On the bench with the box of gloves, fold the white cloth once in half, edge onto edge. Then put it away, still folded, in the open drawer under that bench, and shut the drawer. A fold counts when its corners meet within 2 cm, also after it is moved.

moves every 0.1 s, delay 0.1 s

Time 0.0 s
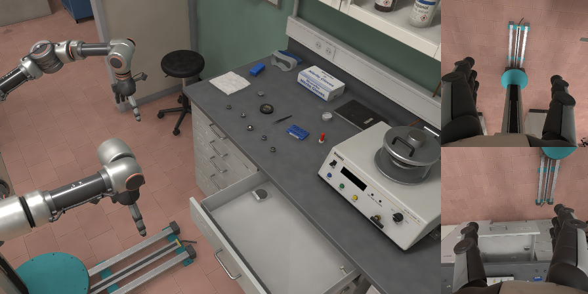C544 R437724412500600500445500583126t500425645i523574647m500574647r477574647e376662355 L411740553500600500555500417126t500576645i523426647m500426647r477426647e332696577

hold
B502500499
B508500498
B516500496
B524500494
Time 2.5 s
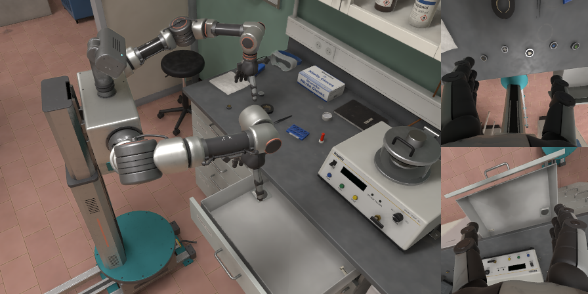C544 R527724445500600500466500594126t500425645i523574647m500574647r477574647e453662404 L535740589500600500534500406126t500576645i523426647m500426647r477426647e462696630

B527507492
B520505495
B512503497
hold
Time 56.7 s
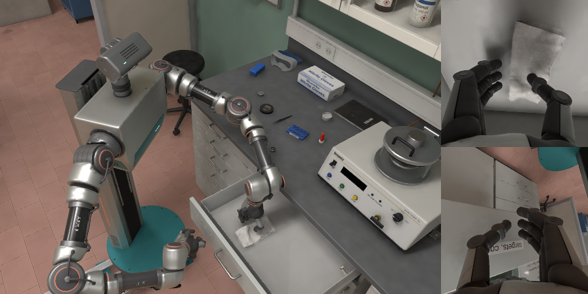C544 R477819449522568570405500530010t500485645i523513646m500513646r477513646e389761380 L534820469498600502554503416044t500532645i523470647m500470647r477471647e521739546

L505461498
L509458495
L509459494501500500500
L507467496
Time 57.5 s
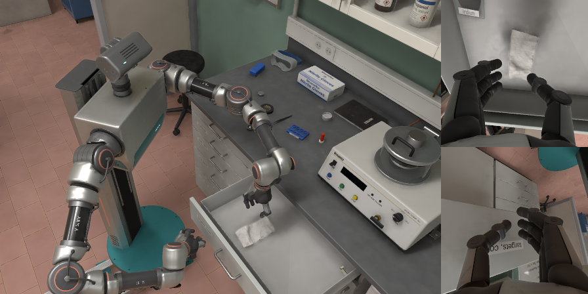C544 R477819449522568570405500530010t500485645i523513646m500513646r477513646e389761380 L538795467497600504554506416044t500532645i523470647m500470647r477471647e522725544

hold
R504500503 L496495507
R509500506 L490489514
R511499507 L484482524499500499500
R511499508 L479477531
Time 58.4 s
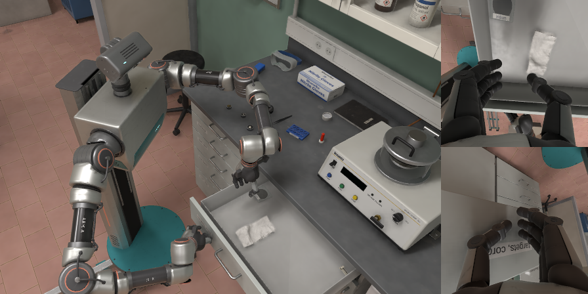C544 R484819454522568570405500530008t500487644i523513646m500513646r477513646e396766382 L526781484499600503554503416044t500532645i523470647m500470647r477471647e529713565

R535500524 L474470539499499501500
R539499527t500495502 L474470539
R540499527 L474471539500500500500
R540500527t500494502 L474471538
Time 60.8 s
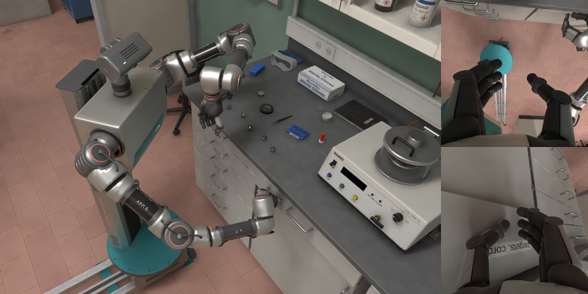C544 R555819499522568570405500530013t500483646i523513646m500513646r477513646e465777427 L495746530501600500554500416044t500532645i523470647m500470647r477471647e525691607

R506500504t500501500
R505500505
R505500504
R505500503t500501500
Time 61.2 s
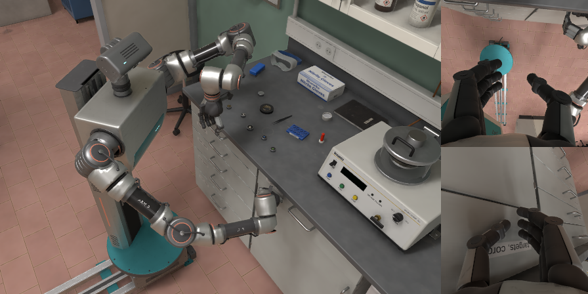C544 R557819501522568570405500530012t500484645i523513646m500513646r477513646e467777430 L495746530501600500554500416044t500532645i523470647m500470647r477471647e525691607

R505500503
R505500503
R504500503
R505500504t500499500
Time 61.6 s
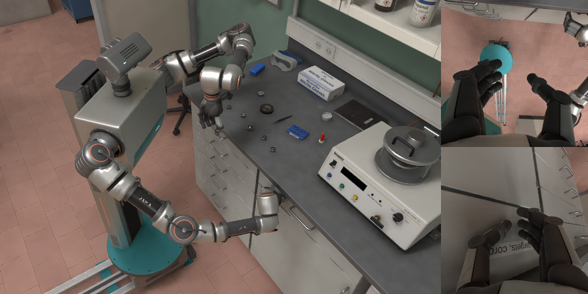C544 R559819502522568570405500530009t500487645i523513646m500513646r477513646e469776432 L495746530501600500554500416044t500532645i523470647m500470647r477471647e525691607

R506500505
R506499506t500496501
R506499507t500493502
R507499508t500491504
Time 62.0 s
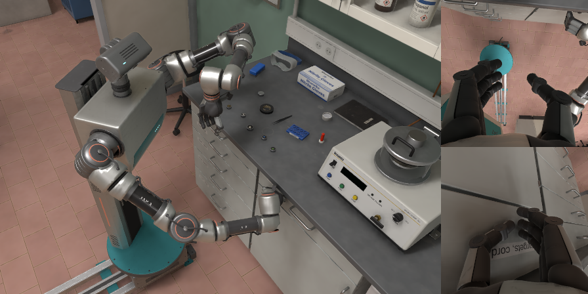C544 R561819502522569569405500530003t500492642i523513646m500513646r477513647e470775434 L495746530501600500554500416044t500532645i523470647m500470647r477471647e525691607

R501500501500500500500t500488505
R500500501t500486505
Rt500486505
R502501502t500485505
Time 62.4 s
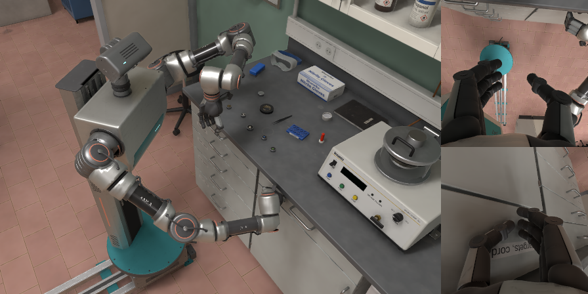C544 R560819502522569569405500530004t500491642i523513646m500513646r477513647e470775433 L495746530501600500555500416044t500532645i523470647m500470647r477471647e525691607

Rt500484505
Rt500483505
Rt500482505i500501500m500501500r500501500
R499500499t500474505i500507500m500507500r500506500
R492498495t500466504i500512500m500512500r500512500
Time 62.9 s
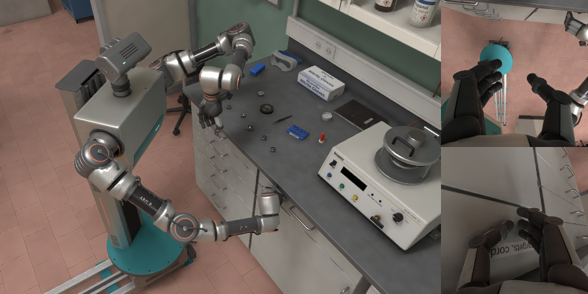C544 R560819502522569570405500530006t500490643i523513647m500513647r477513647e470775433 L495746530501600500554500416044t500532645i523470647m500470647r477471647e525691607

R483495488t500461501i500516500m500516500r500516500
R474492482t500465498i500512500m500512500
R468491479t500485498
R467490478t500508499
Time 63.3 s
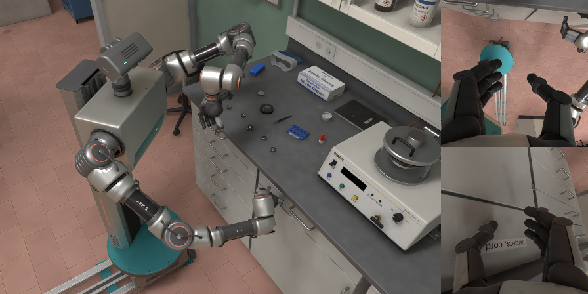C544 R553817497522569569405500531054t500456646i523527647m500527647r477527647e464777424 L495746530500600500555500416044t500532645i523470647m500470647r477471647e525691608

R472492481t500517500r500501500
R480494486t500516500
R488497492
hold
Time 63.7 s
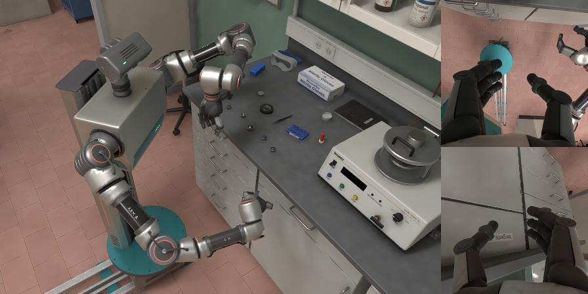C544 R541813489522569569405500531049t500463645i523530647m500530647r477530647e454777412 L495746530501600500554500416044t500532645i523470647m500470647r477471647e525691607

hold
hold
hold
hold
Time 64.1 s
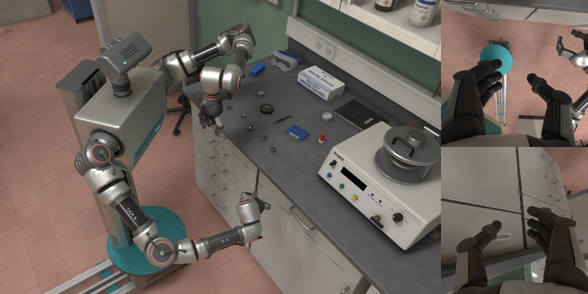C544 R540813489522569569405500530045t500468645i523530647m500530647r477530647e453778411 L495746530501600500554500416044t500532645i523470647m500470647r477471647e525691607

hold
hold
hold
hold
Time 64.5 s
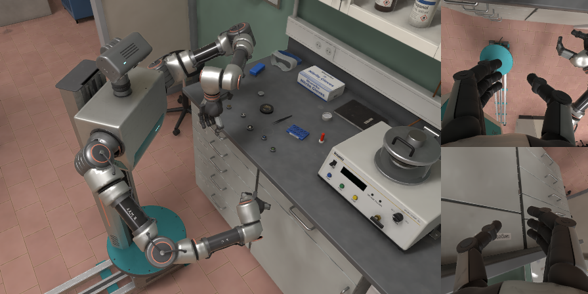C544 R540813489522569570405500530045t500468645i523530647m500530647r477530647e453778411 L495746530501600500554500416044t500532645i523470647m500470647r477471647e525691607

hold
hold
hold
hold
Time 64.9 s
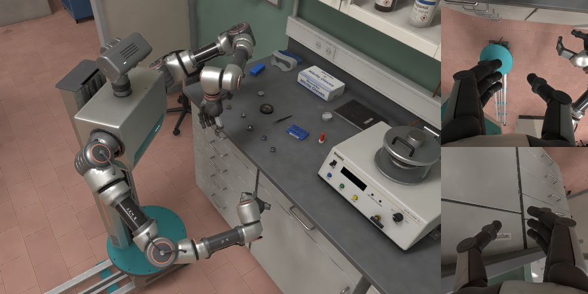C544 R540813489522569570405500530045t500468645i523530647m500530647r477530647e453778411 L495746530501600500554500416044t500532645i523470647m500470647r477471647e525691607

done
